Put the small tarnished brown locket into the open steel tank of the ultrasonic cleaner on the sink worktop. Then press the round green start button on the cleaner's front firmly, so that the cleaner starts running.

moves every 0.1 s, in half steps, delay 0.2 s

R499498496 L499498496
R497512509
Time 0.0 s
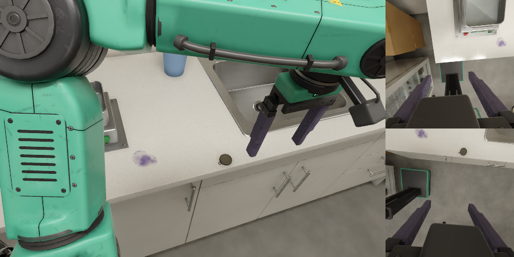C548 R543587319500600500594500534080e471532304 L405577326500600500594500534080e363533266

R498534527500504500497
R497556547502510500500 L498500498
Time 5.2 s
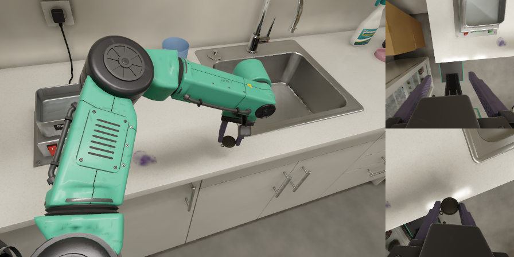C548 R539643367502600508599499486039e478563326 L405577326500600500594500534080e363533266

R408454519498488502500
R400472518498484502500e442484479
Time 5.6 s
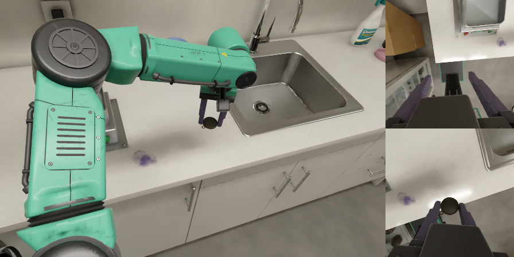C548 R520631372501600507600499495039e462555321 L405577326500600500594500534080e363533266

R394498519500478502500e448502480
R394498521498478502500e454504479
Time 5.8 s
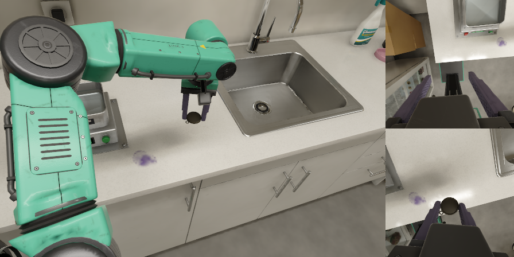C548 R511630374501600508600499500039e458554320 L405577326500600500594500534080e363533266

R396498521500478502500
R398498520500480502500e466498479
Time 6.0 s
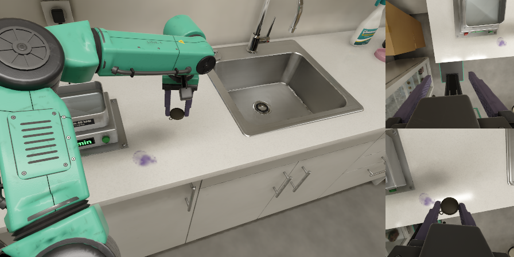C548 R497630377500600507599499510039e450555316 L405577326500600500594500534080e363533266

R396498519500480500500e482482478
R396498519500480500500e491480481
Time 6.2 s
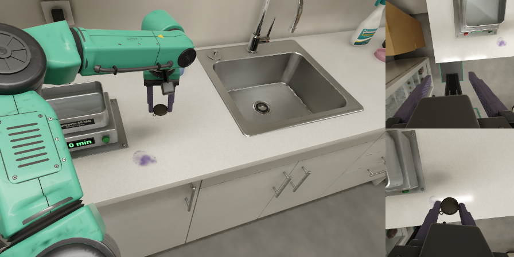C548 R489630378499600507599499516039e447555315 L405577326500600500594500534080e363533266

R398496520500484502500e494490489
R398496520500486502500e491502493
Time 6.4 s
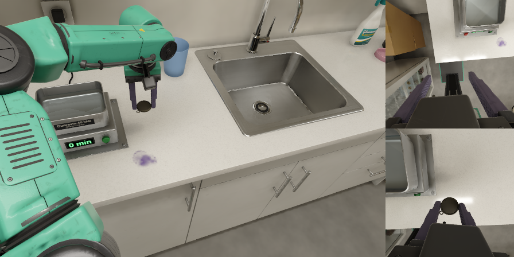C548 R475630381499600507597499525038e444552311 L404577326500600500594500534080e363533266

R396498521500490502500e491506497
R396500521500492502500e494510503
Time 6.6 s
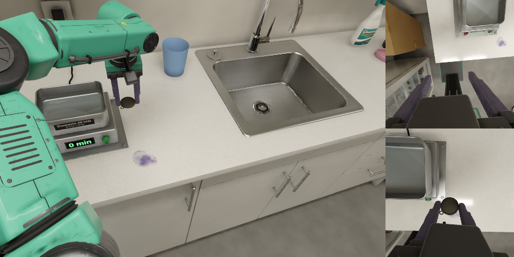C548 R466630383499600507596499529038e444552311 L405577326500600500594500534080e363533266

R398502520e493522509
R402512520e492536513
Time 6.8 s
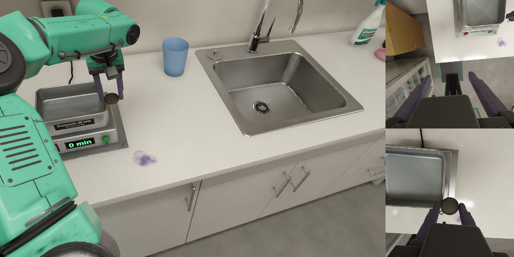C548 R452630386498600506594499533038e442553310 L404577326500600500594500534080e363532266

R421540515e493544517
R445568509e495548519
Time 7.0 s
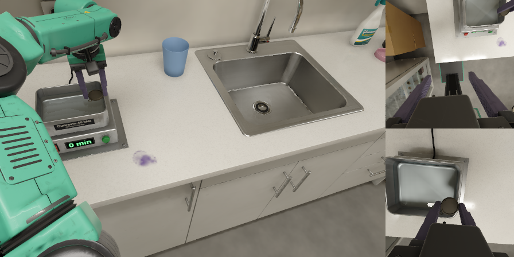C548 R441631389498600506594499533038e441557311 L404577326500600500594500534080e363533266

R472576504e499544518
R492570501
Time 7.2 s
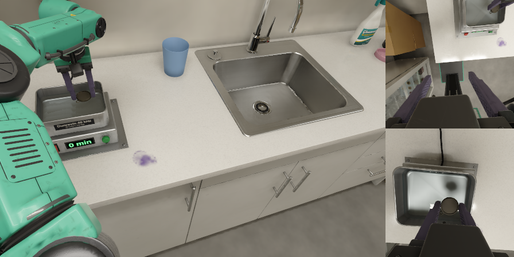C548 R435638390498600506594500534038e440562313 L404577326500600500594500534080e363533266

R502550498
R504526497502500500518
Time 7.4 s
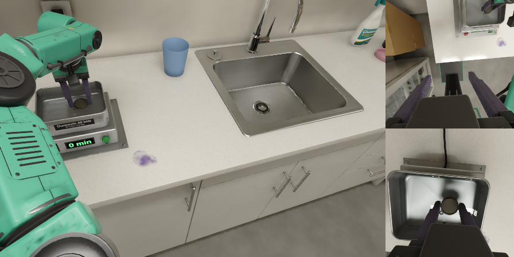C548 R433646391498600506594500534038e440565315 L404577326500600500594500534080e363533266

R501510496
hold
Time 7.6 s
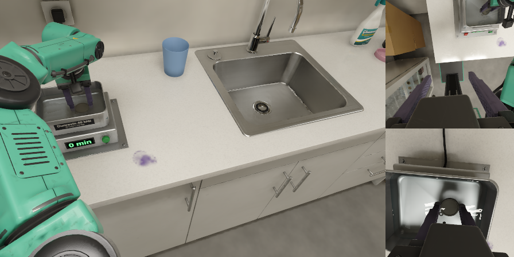C548 R434649391498600506594500534038e440566315 L405577326500600500594500534080e363533266

R499500496
hold
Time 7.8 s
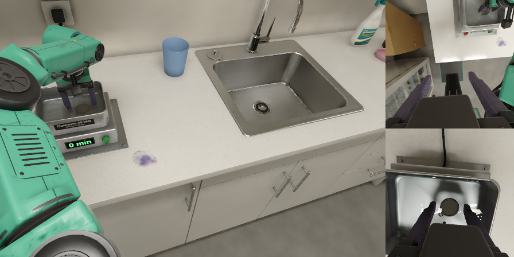C548 R434650391498600507594500533056e440567315 L405577326500600500594500534080e363533266

hold
R499470496
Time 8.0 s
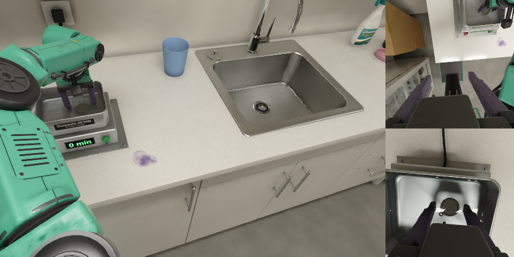C548 R434650391498600507594500534056e440567315 L405577326500600500594500534080e363533266

R501438496500500502500
R507414491500502512500
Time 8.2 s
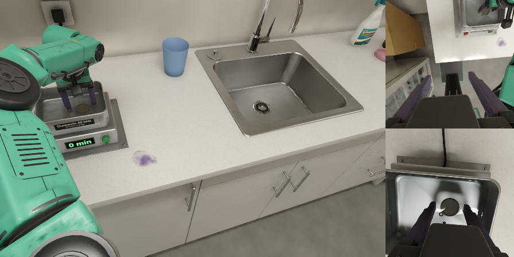C548 R434648390498600507594500534056e440566315 L404577326500600500594500534080e363533266

R515408479500502524490
R530430459501502532500e520426475
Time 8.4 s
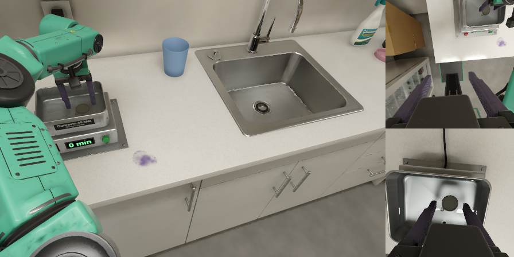C548 R434639390494600507594503533056e440561313 L404577326500600500594500534080e363533266

R544462442500502536468
R548486434498502537500
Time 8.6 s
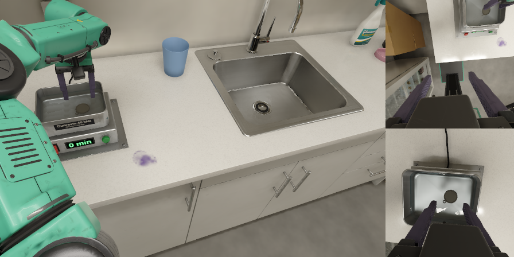C548 R436632388486599508594511533046e441557311 L404577326500600500594500534080e363533266

R552498429500502536482
R555506424499502533500
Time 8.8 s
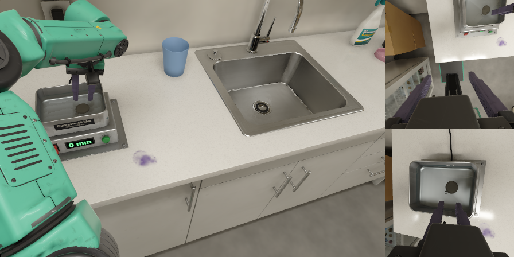C548 R441629381472596508592524532024e443549308 L404577326500600500594500534080e363533266

R556516420498502527495
R551542425499502516500
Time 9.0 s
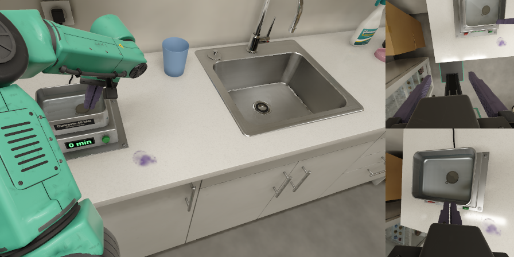C548 R446630374460591509588536531002e447543305 L405577326500600500594500534080e363533266

R541568439
R523590464e525526541
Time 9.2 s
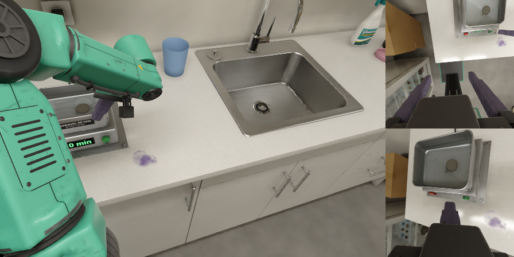C548 R452632366452587509585544530000e452539304 L405577326500600500594500534080e363533266

R507600491
R495588519
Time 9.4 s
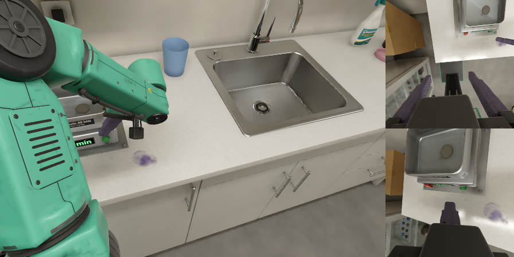C548 R456640360450586509584545530000e455539306 L405577326500600500594500534080e363533266

R488566538e488566542
R486536539e474556524
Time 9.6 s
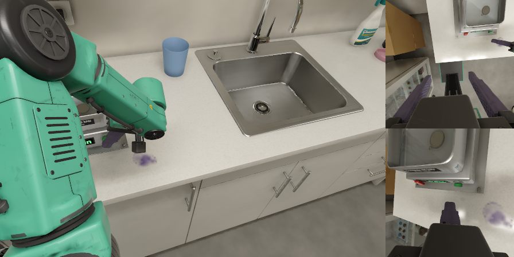C548 R456651360450586508584546530000e457543312 L405577326500600500594500534080e363533266

R486510529e471538511
R489496520e483522505
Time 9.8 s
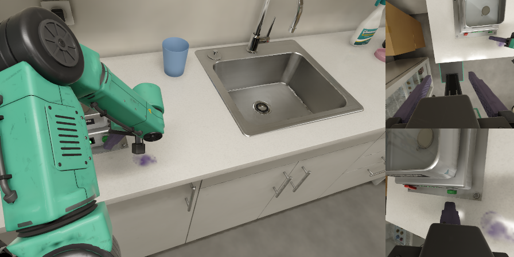C548 R455658365450587508584545530000e457550317 L405577326500600500594500534080e363533266

R492496515
hold
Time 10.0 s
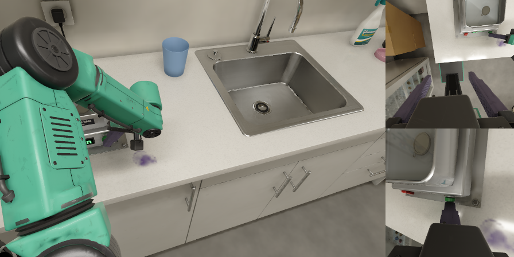C548 R454658368451587508584545530000e454554318 L405577326500600500594500534080e363533266

R497498507
hold
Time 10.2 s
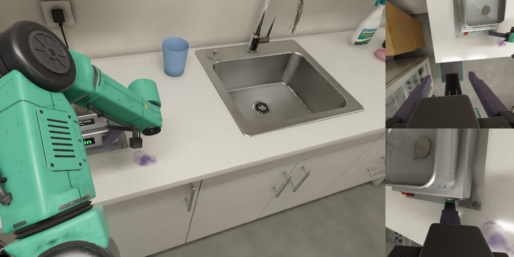C548 R453658369451587508584545530000e453555318 L405577325500600500594500534080e363533266

hold
R506496485
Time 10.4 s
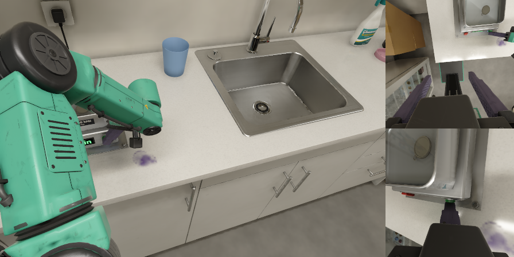C548 R453658369451587508584545530000e453555318 L405577325500600500594500534080e363533266

R516490463502500502540
R529476451500500500540
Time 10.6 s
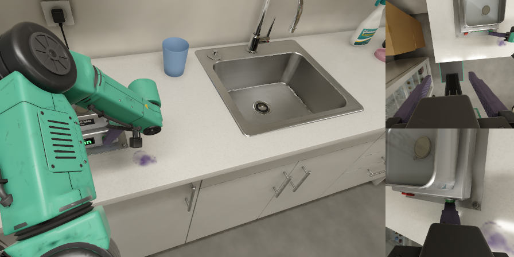C548 R453658369451587508584545530000e453555318 L405577326500600500594500534080e363533266

R537458450500500500540
R539446455500500500540
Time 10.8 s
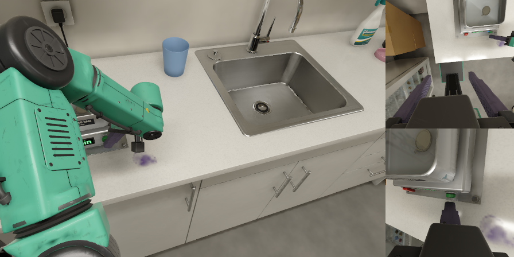C548 R456657365451587508584545530002e453553317 L404577326500600499594500534080e363533266

R540442461500500500540
R534450470
